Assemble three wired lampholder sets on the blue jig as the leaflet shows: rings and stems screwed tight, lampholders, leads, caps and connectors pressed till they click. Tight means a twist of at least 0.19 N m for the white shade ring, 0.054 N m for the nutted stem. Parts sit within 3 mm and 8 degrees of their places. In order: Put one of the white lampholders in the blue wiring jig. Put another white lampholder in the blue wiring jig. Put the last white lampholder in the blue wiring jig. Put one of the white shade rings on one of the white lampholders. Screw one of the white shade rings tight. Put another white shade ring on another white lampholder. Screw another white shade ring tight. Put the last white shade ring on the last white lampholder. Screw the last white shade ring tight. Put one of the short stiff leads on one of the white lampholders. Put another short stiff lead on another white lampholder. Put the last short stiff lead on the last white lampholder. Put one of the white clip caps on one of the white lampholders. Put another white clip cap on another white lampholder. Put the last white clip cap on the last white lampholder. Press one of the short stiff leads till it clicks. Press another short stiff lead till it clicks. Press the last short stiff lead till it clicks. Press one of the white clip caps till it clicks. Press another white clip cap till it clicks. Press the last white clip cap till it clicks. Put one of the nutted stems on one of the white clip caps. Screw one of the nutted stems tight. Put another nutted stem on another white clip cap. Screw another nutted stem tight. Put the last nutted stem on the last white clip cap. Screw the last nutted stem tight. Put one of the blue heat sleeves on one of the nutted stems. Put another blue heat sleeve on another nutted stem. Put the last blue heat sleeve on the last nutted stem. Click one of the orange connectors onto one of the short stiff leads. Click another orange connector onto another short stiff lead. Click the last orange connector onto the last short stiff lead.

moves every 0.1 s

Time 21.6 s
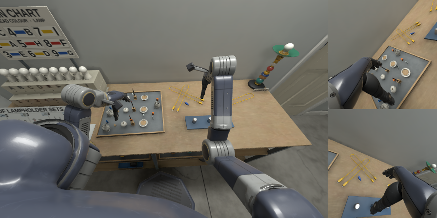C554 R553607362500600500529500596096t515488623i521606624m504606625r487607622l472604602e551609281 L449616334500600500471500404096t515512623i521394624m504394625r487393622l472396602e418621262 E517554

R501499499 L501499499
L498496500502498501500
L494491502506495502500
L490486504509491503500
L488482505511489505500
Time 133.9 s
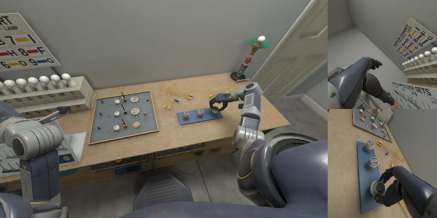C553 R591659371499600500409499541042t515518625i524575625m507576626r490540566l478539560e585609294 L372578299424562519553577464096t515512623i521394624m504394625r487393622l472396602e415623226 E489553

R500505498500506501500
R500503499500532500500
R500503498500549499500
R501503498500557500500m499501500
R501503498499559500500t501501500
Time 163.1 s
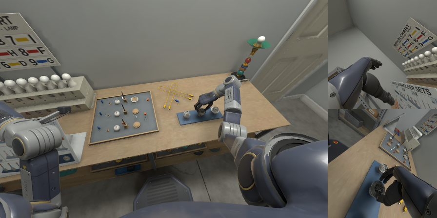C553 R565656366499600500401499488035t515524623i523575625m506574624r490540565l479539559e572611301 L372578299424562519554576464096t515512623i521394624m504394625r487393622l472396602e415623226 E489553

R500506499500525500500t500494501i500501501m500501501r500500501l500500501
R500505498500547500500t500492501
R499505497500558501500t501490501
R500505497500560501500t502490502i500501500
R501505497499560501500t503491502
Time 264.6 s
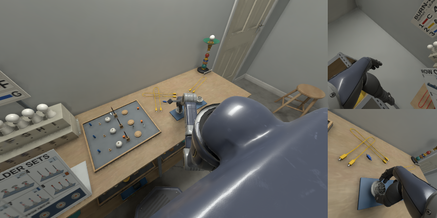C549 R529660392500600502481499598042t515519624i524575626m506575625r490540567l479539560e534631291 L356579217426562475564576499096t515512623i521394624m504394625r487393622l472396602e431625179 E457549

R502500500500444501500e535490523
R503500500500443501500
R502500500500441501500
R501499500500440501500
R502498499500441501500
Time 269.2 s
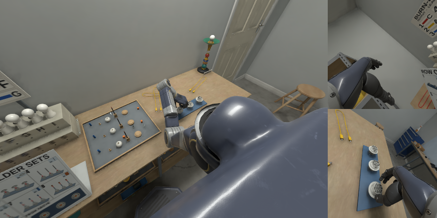C549 R530656392502600500600498509042t516518625i524575626m506575625r490540567l479539560e514621313 L356579216426562475564577499096t515512623i521394624m504394625r487393622l472396602e431625179 E457549

R500498500
R500494499
R500493499
hold
hold
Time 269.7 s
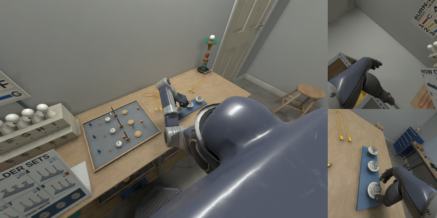C549 R529654392502600500600498509042t515518625i524575626m507576625r490540567l479539560e514620313 L356579216426562475564576499096t515512623i521394624m504394625r487393622l472396602e432625179 E457549

hold
Ri500501500m500499500
R501499499t499494501i498508501m499490495
Rt499483501i495519501m498478482
Rt500475499i494523499m499471463
Rt500476498i494522497m501479458
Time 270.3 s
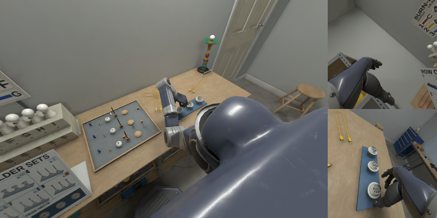C549 R529654392502600500600498509058t515499625i519596626m505548597r490540567l479539560e514620313 L356579216426562475564576499096t515512623i521394624m504394625r487393622l472396602e432625179 E457549

Ri495513497m501490473
Ri497506498
Rm500500495
hold
hold
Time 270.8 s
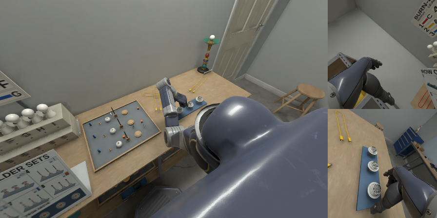C549 R529654392502600500600498509070t515488623i515603625m506543575r490540567l479539560e514620313 L356579216426562475564576499096t515512623i521394624m504394625r487393622l472396602e432625179 E457549

Rm500500499
R498500498500499500500t500511502i500494501
R491499493500494500500t500516501i500488501
R484497488500489500500t500516497
R477496484500485500500t500511492
R474496482500482501500t501511485i500494490
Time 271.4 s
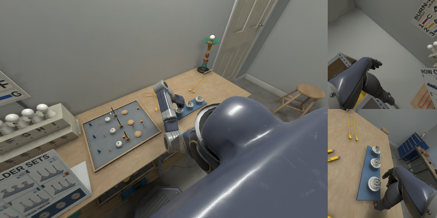C549 R523653387502600500597498524045t515507621i515590626m506543575r490540567l479539560e514624307 L356579216426562475564576499096t515512623i521394624m504394625r487393622l472396602e432625179 E457549

R473497481500481501500t501509486i500491486
R473497482500481500500t501512490i501489483
R472496482500482500500t501512495i501490489
R472496481500482500500t501508498i502490495
R473497481499481500500i501490499
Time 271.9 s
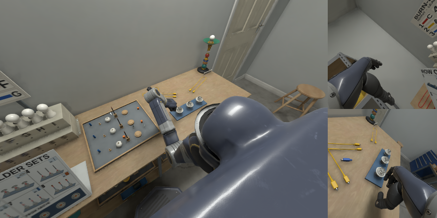C549 R508651377502600501583498556020t517523606i516574607m506543575r490540567l479539560e517629295 L356579217426562475564576499096t515512623i521394624m504394625r487393622l472396602e432625179 E457549

R473497482499481501500t500499500i500495500
R473496482500482501500t500499500i500496500
R473496481500482501500
R473497481499482500500t500503500
R473497482499481500500t500501500r500500499
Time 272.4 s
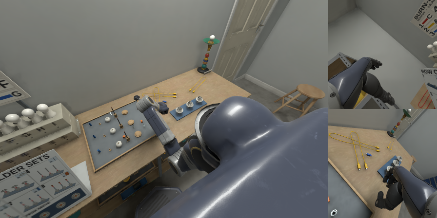C549 R492650367501600501558499581016t517524606i517567607m506543575r490540567l479539560e521631288 L356579217426562475564576499096t515512623i521394624m504394625r487393622l472396602e432625179 E457549

R473496482500481501500t501504499i501495499m500500498r500500498l500500499
R473496481500482501500t500502500i500499500m500501500r500500499l500500499
R473496482500482500500t500504499i500497499m500500499
R473497482500482500500t500501501i500502501m500500501r500500501l500500501
R473497482499481501500
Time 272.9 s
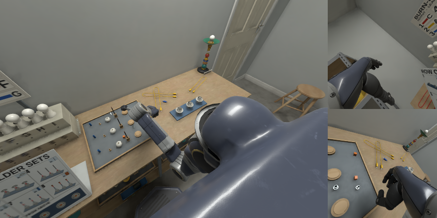C549 R477648357501600501527499596011t517528606i518565607m506543573r490540566l479539559e523632285 L356579217426562475564576499096t515512623i521394624m504394625r487393622l472396602e432625179 E457549

R473496482499481501500
R473496481500481500500
R473496481500482500500
R473496482500482501500
R473496482499482501500
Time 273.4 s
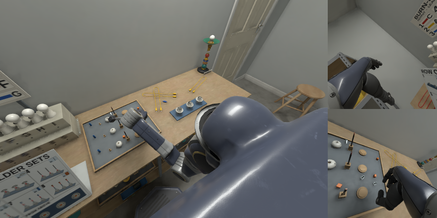C549 R462646347500600501492499600012t517528607i518566608m506543574r490540566l479539560e523632284 L356579217426562475564576499096t515512623i521394624m504394625r487393622l472396602e432625179 E457549

R473497482499481500500
R474497482500481500500
R475496483500482501500
R477496484500484501500
R482497487500488500500
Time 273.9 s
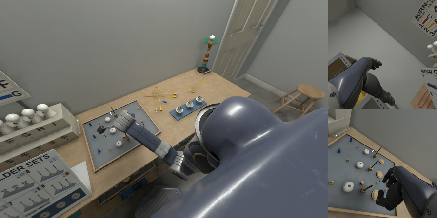C549 R447644337500600500459500591012t517528607i518566608m506543574r490540566l479539560e521631285 L356579217426562475564576499096t515512623i521394624m504394625r487393622l472396602e432625179 E457549

R488498491499492500500
R495499496499496501500
R499500499
hold
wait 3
R502500500
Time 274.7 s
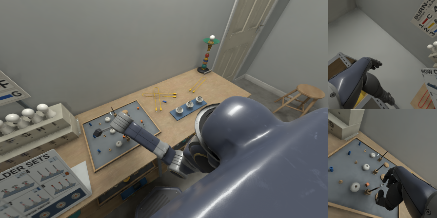C549 R444644335500600499452501588012t517528607i518566608m506543574r490540566l479539560e520631286 L356579217426562475564576499096t515512623i521394624m504394625r487393622l472396602e432625179 E457549

hold
R502499500
hold
hold
R500510500501500500500
R499520500
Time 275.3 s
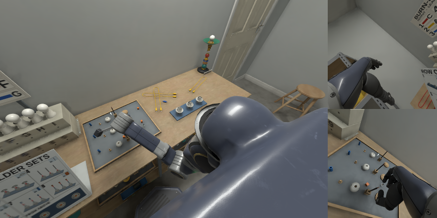C549 R444645335500600500452500588012t517528607i518566608m506543574r490540566l479539560e521631285 L356579217426562475564576499096t515512623i521394624m504394625r487393622l472396602e432625179 E457549

R499522500
R500518500
R501510500
hold
hold
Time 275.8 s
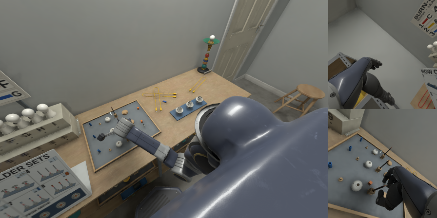C549 R443653335500600500452500588012t517528607i518566608m506543574r490540566l479539560e523632283 L356579217426562475564576499096t515512623i521394624m504394625r487393622l472396602e432625179 E457549

hold
Rt500505500i500495500
hold
Ri500495500
Ri500494500
Rt500501500i501494500
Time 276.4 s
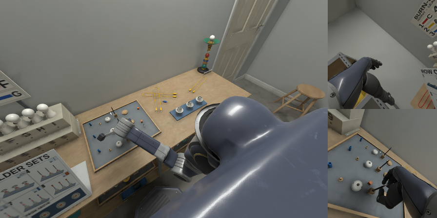C549 R443653335500600500452500588004t517533607i518560609m506543574r490540566l479539560e523632283 L356579217426562475564576499096t515512623i521394624m504394625r487393622l472396602e432625179 E457549

Rt500502499i501494499
Rt500503499i501494499
Rt500503500i500495500
Rt500503500i500496500
Rt500499500i500499500
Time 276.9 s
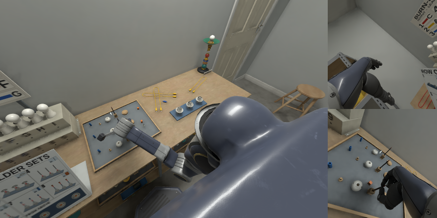C549 R443653335500600500452500588000t517536607i519553609m506543574r490540566l479539560e523632283 L356579217426562475564576499096t515512623i521394624m504394625r487393622l472396602e432625179 E457549

Rt501506496i502493495m500500499r500500498l500500498
Rt502514491i503486490m500500497r500500497
Rt503520487i504482486l501500497
R501500499m500500497r500500497l501501497
R501491499t503520488i504481486m500500497r500500497
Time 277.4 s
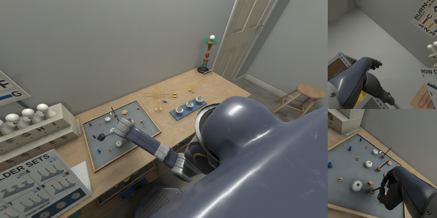C549 R444653335500600500452500588000t517537605i519552608m506543571r490540562l479540556e523632283 L356579217426562475564576499096t515512623i521394624m504394625r487393622l472396602e432625179 E457549

R501476499m500500497r500500497l501500498
R510469505m500500497r500500497l500500498
R524472515t503520487m500500497l500500498
R536480523500499499500m500500497r500501497l500500498
R544490527
